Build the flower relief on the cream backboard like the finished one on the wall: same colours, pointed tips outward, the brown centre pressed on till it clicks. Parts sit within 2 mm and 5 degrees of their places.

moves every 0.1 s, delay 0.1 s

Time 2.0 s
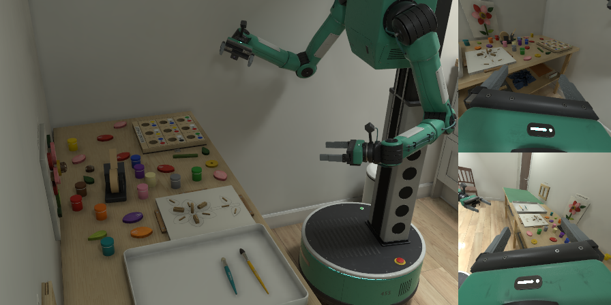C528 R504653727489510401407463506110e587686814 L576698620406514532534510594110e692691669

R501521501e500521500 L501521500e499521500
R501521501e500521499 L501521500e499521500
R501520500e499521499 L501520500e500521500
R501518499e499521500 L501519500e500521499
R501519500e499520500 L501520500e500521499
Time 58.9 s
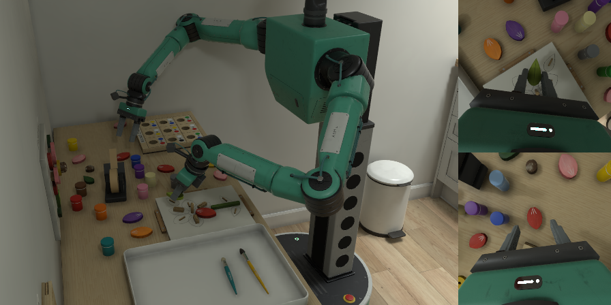C528 R398717679473591468424500565066e458631770 L457714578454586522544501590029e556669511

L538501515500519499500
L539501515500519499500
L538502516500519500500
L539504516501518500500
L542508516501517499500
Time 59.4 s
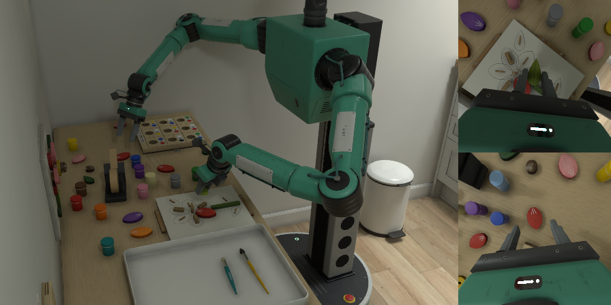C528 R398717679473591468424500565066e458631770 L477715587465587535572501570029e566666507

L543512516500515499500e515498496
L535516513500509500500e513501498
L524518509500504500500
L512515504
L505509501
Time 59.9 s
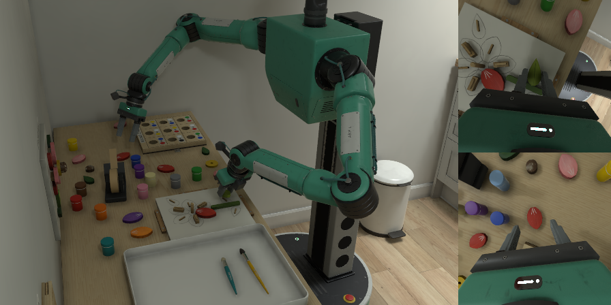C528 R398717679473591468424500565066e458631770 L494723594472587541583500556029e574666506

L501504500
L501501500
hold
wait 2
L500502501
L500505501501500501500
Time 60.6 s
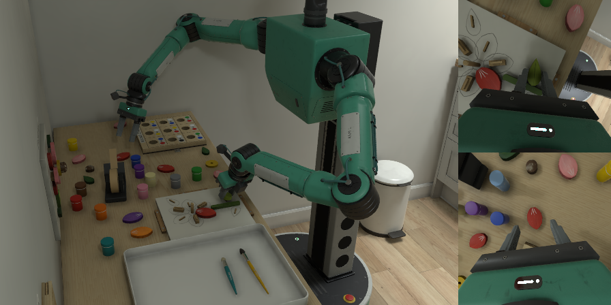C528 R398717679473591468424500565066e458631770 L494725594472587541583500556029e575667506

L501505501
L501504500
L501503500
L501503500
L501503500
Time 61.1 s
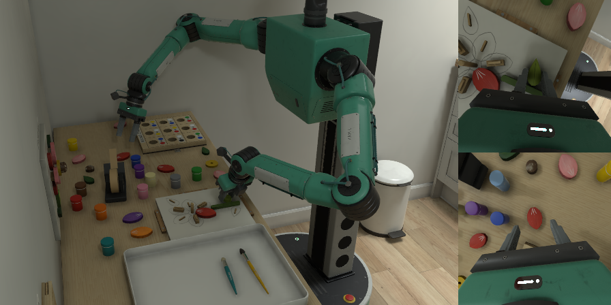C528 R398717679472591468424500565066e458631770 L494728595472586542583500556029e575669507

L501502500
hold
hold
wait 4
L501502500500501499500
hold
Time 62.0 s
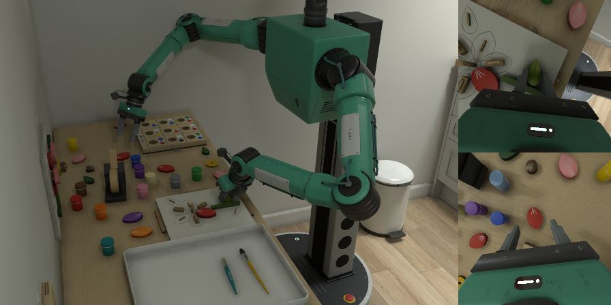C528 R398717679472591468424500565066e457631770 L494728595471586542583500556029e575669507

hold
hold
hold
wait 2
L501500500500500500511
hold
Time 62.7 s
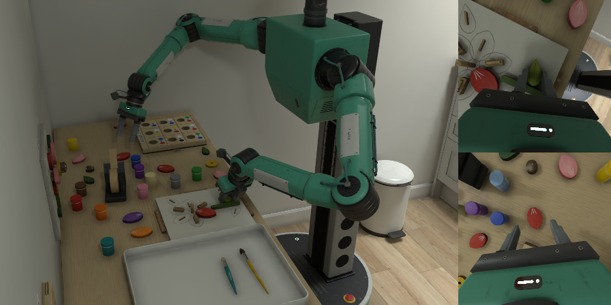C528 R398717679472591468424500565066e458631770 L494729595473586542584500555029e575669507

hold
hold
L500498500
L500492500
L500483502500500501510
L499473511499501500500
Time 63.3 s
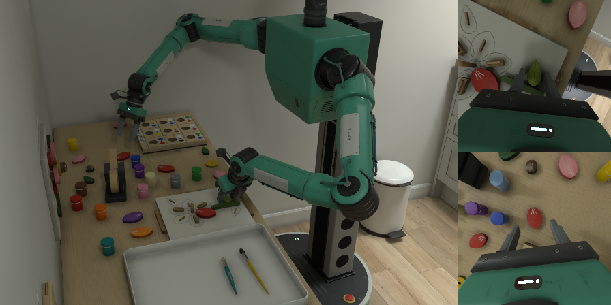C528 R398717679473591468424500565066e458631770 L494728595473586542584499555040e575669507

L497467522
L494474537498503499500
L493487547497504499500e450514523
L492496552497505499500
L491498552497505498500
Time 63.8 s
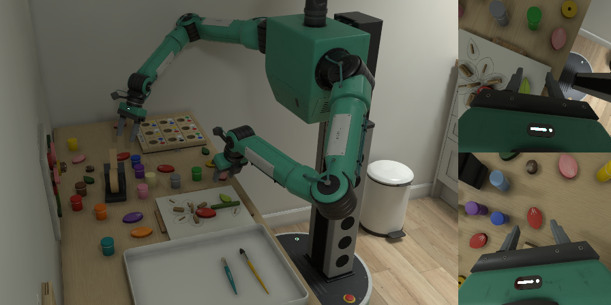C528 R398717679472591468424500565066e458631770 L491716609475588541586500552050e559671511

L492499552497505498500
L492499552497505499500
L492500552497505499500
L492500551497505499500
L492499551497504499500
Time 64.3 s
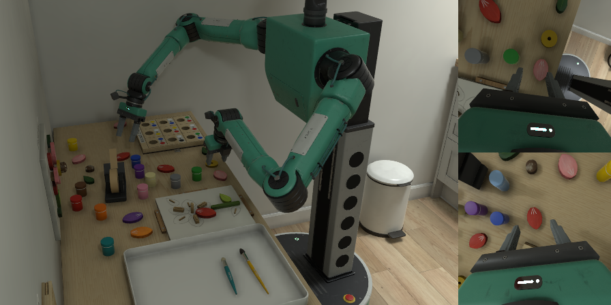C528 R398717679473591468424500565066e458631770 L485716637482591538590500543050e532679532

L492499551497504499500
L493499551497505499500
L492499551497505499500
L492500550498504500500
L493502548498503500500
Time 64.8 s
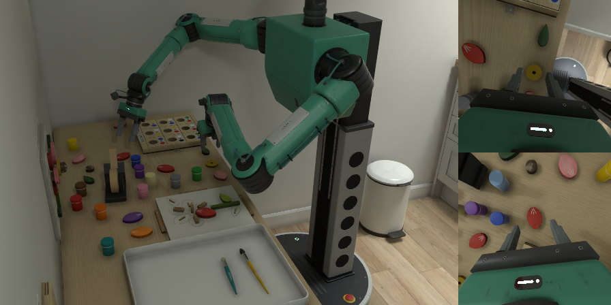C528 R398717679473591468424500565066e458631770 L479716664488593533594500535050e513681558

L494506538
L496509526
L499510512
L501507504
L501504500
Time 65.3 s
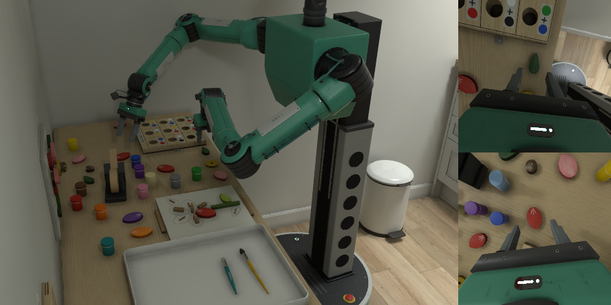C528 R398717679473591468424500565066e457631770 L475720682489594532594500533050e507681576

hold
hold
hold
hold
L501505501
L500512503
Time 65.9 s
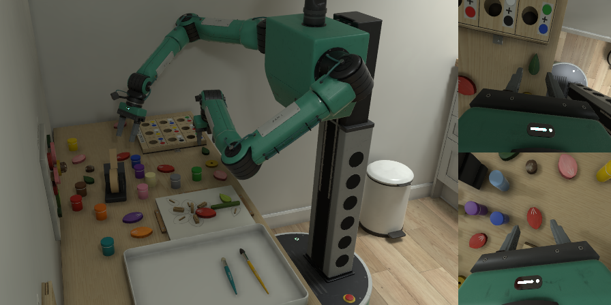C528 R398717679473591468424500565066e457631770 L475721682489594532594500533050e507681576

L499519506
L499522507
L499519506
L500513504
L500507502
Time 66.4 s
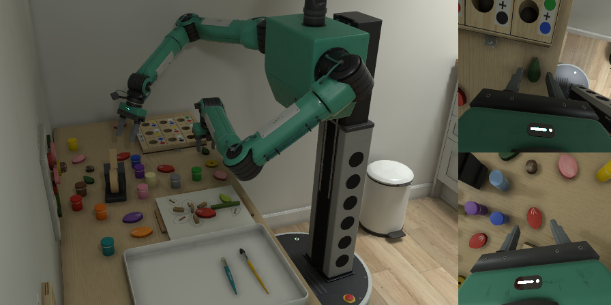C528 R398717679473591468424500565066e457631770 L474730685489594532594500533050e509685579

L500504501
hold
hold
L501499499500500500460
L501499499500500500460
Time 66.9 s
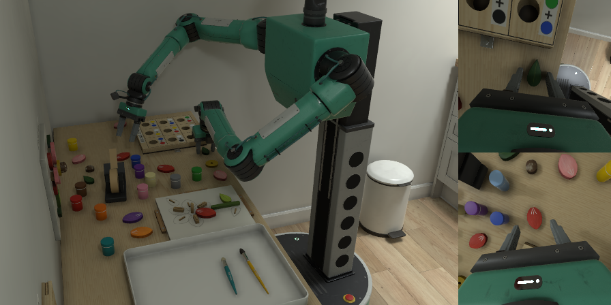C528 R398717679473591468424500565066e457631770 L474733686489594532594500533050e509685580

L501499499500500500460
L501499499500500501490
L501499500500500501490
L502499500500500500490
hold
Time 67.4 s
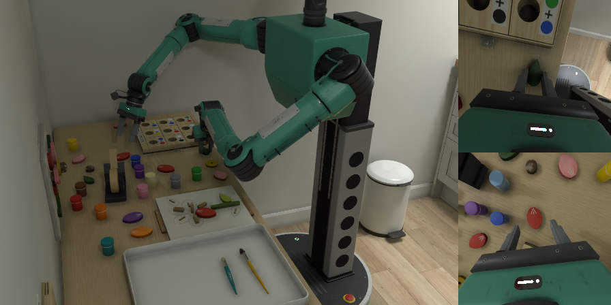C528 R398717679473591468424500565066e457631770 L474733686488594532594501533029e509685580

hold
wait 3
L501490497
L502482493500499500500
L504476481500493500500
L507475471500487500500
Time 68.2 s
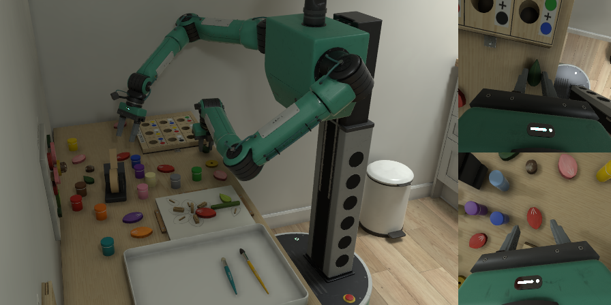C528 R398717679473591468424500565066e457631770 L474729685489594532594500533029e508684579

L508480468500483500500
L506488471500481500500
L506494475500481500500
L505495477500481500500
L505496476500480500500
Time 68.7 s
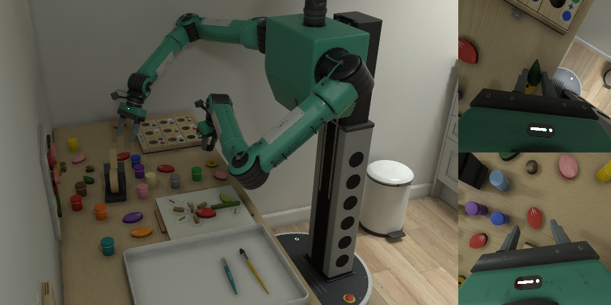C528 R398717679473591468424500565066e458631770 L477721670480594527580500560029e513685567

L505497476500480500500
L506498475500480501500
L506498475500481501500
L505498475500481500500
L505499475499480500500
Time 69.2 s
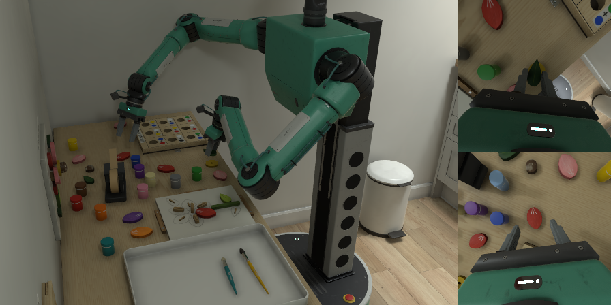C528 R398717679473591468424500565066e457631770 L480720657471594519553500585029e520689560

L506499476499480500500e505498488
L506499475500480500500e496486482
L506499475500481500500e492480480
L506500475500481500500e492479481
L506499475500481500500e492477483
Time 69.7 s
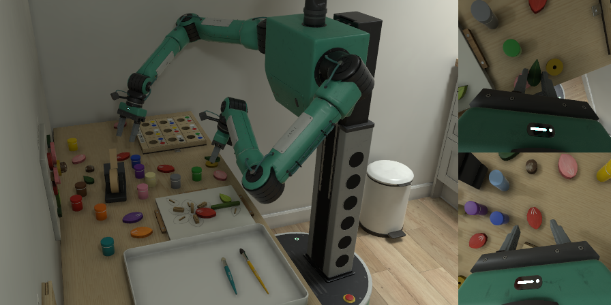C528 R398717679473591468424500565066e457631770 L483720644466594507519500598029e522687552

L507499475500480500500e492476483
L507499475500480500500e495481485
L506499475500481500500e498484486
L507499475500481500500e497482486
L507499475500480500500e496479486
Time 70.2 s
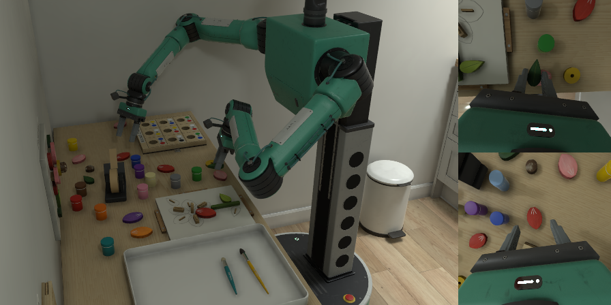C528 R398717679473591468424500565066e458631770 L486720631466594494483500599029e519676543

L507499475500480500500e498483487
L507499475500480500500e498482487
L507500475500481499500e497478487
L507499475500481500500e501483488
L508499475500480500500e506491487
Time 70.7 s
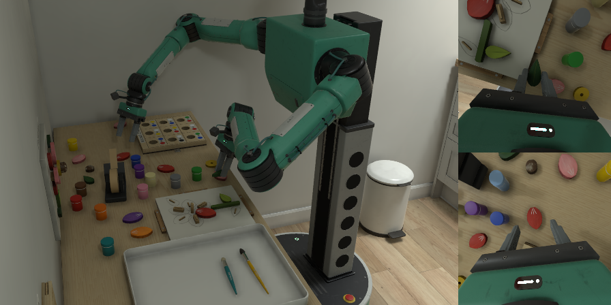C528 R398717679473591468424500565066e458631770 L490720618471594483449500586029e518666536

L508499475500480500500e505489487
L508500475500481500500e506490488
L508500476500480500500
L508500476500480500500
L508500476500481500500
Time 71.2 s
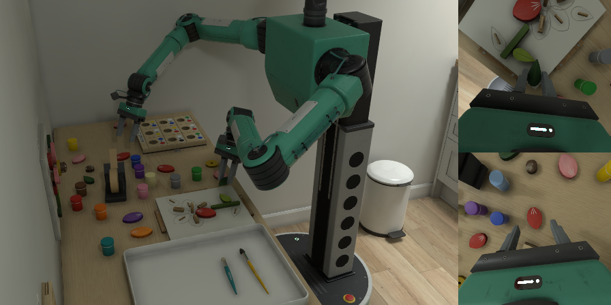C528 R398717679473591468424500565066e458631770 L494720605479594473422500562029e522661529

L508501475499481500500
L509501474500480500500
L510502470500480500500
L511504466500482500500e525496479
L510507466500488500500
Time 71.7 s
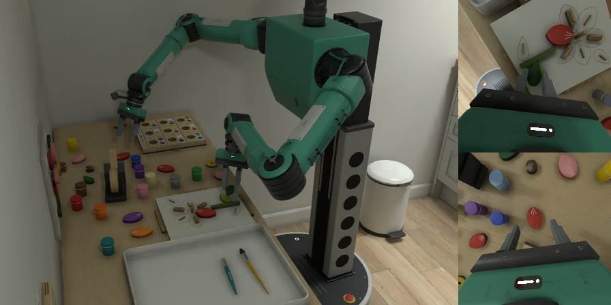C528 R398717679473591468424500565066e458631770 L498720591490594468405500530029e533664521

L508509470500493500500
L506508481
L503506491
L501504497
L501501499
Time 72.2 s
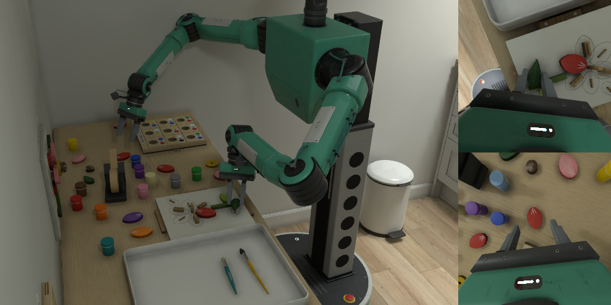C528 R398717679472591468424500565066e458631770 L502725579494594467402500517029e544662514

hold
L501499500
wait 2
L501504500
L501507499
L501507499
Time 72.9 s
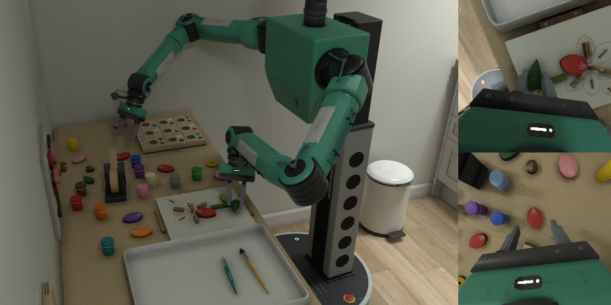C528 R398717679473591468424500565066e458631770 L502726579494594466402500517029e544663514

L502504500
L502503500
L501503500
L501503500
L501502500
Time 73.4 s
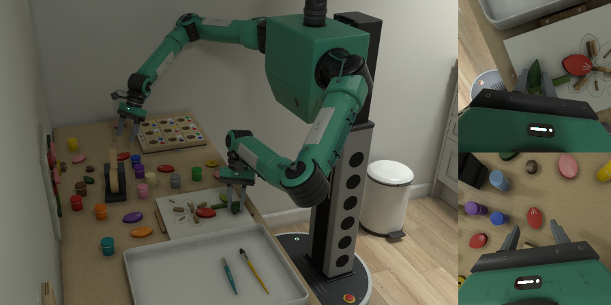C528 R398717679473591468424500565066e458631770 L502729579494594467402500517029e545664514

hold
hold
L501500500
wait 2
L501499499500500500511
hold
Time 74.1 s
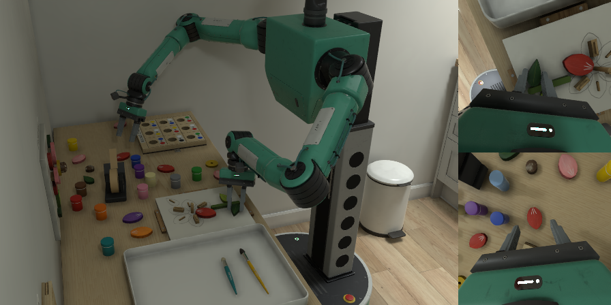C528 R398717679473591468424500565066e458631770 L502729579494594467402500517029e545664514

hold
L501500500
L501498500
L501492500
L499483502500501500526
L493473509500505500500
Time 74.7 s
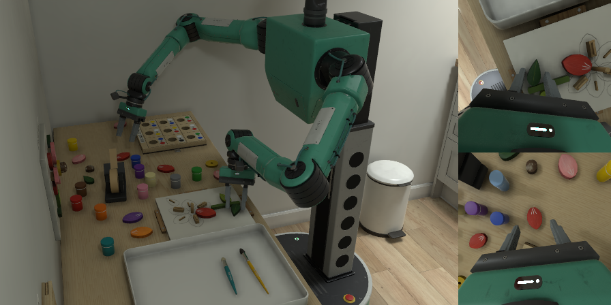C528 R398717679473591468424500565066e458631770 L502727579494594466402500518040e544664514

L487468518500510500500e476485507
L482475523500515500500
L480487525500518500500
L479496525500519500500
L479499525500519500500
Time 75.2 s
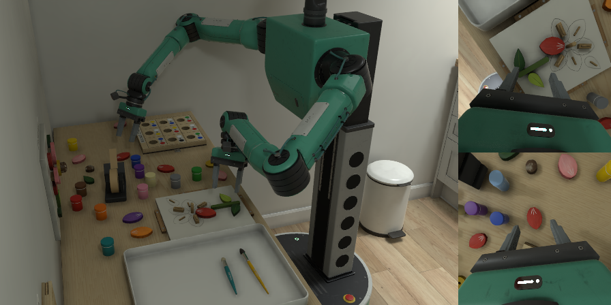C528 R397717679473591468424500565066e458631770 L493716589487594469409501540066e533658518

L480499526500519500500
L480499526501519501500
L481499525501519501500
L481499525500519500500e481492515
L480499525500519500500e481491516
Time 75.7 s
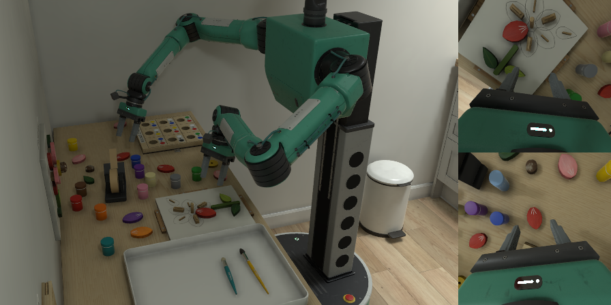C528 R398717679473591468424500565066e458631770 L481716602477594476428500570066e522657527

L480499526500518500500e483493516
L481499526500518501500e485495515
L481499526501519501500e486494515
L481500526501519500500
L481499525500519500500
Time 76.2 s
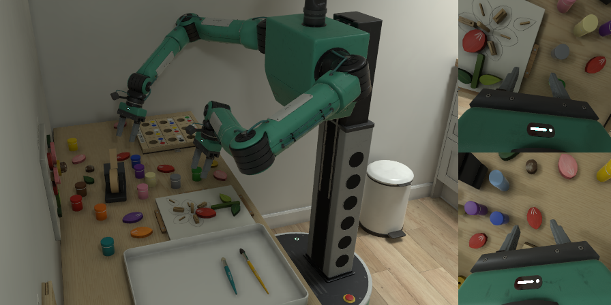C528 R398717679473591468424500565066e458631770 L470716616470594485457500590066e513653535

L481499525500519500500
L481499526501519500500
L481499526501519501500
L481499526500519501500
L482499526500519500500
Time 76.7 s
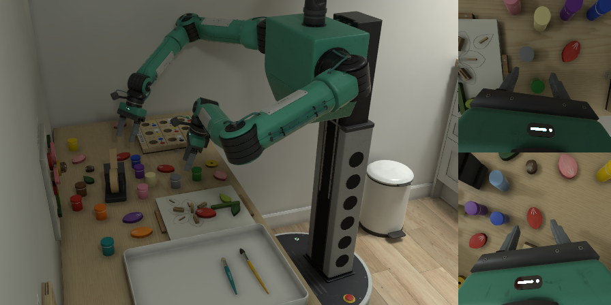C528 R398717679473591468424500565066e458631770 L458716630466594497490500600066e506651543

L481499527500518500500
L479499529501518501500e487494523
L477501532501517501500
L480506528500511500500
L485510521500505500500
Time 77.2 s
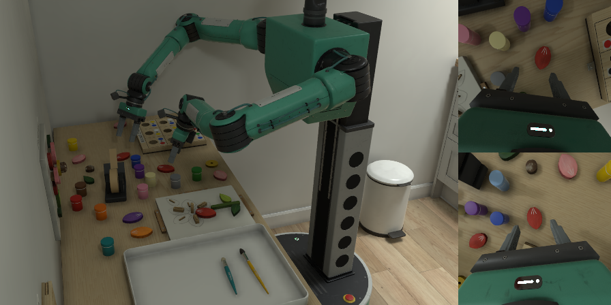C528 R398717679473591468424500565066e458631770 L446717645467594507523500597066e499648555

L492510511
L498507504
L501503500
hold
hold
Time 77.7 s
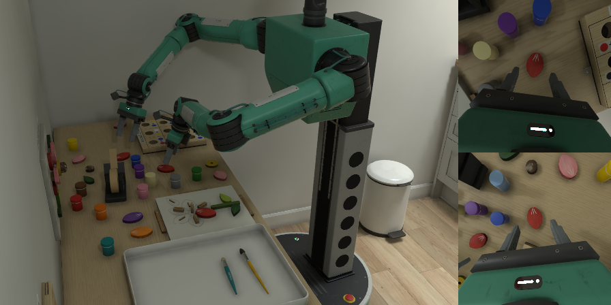C528 R398717679473591468424500565066e458631770 L443721650467594508525500597066e497650561

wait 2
L499505500
L497512501500501500500
L495519502
L494522502500501500500
L495520502
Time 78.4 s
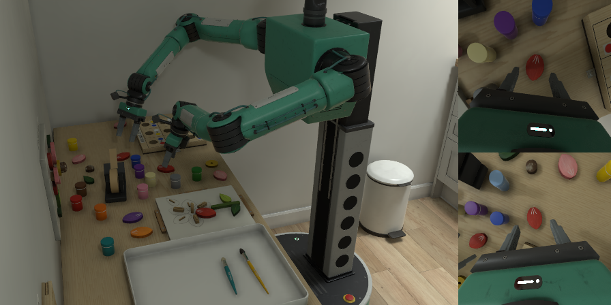C528 R398717679473591468424500565066e458631770 L441726650467594508525500597066e497653563

L496513501
L498507500
L500503500
hold
hold
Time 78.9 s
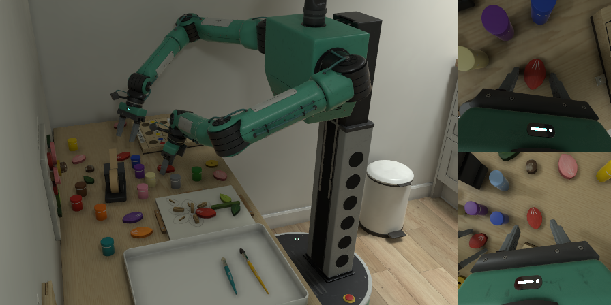C528 R398717679473591468424500565066e458631770 L438733651467594509526500597065e497657566

L501500500500500500460
L501500500500500500460
L501499499500500500460
L500499498500500501490
L501499499500500501490
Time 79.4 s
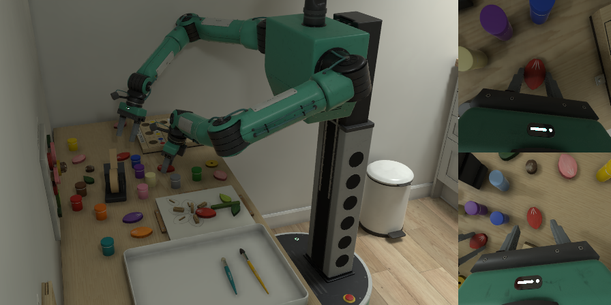C528 R398717679472591468424500565066e458631770 L439733651468594509526500597045e497657566

L501499499500500500490
hold
hold
hold
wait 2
L501492499
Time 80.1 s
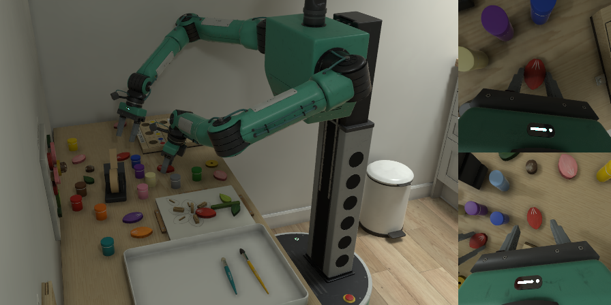C528 R398717679473591468424500565066e458631770 L438733651467594509526500597045e497657566

L502483496500501500500
L502472487500505500500
L503466478500510500500
L503471473500515500500
L504481473500517500500e508482470
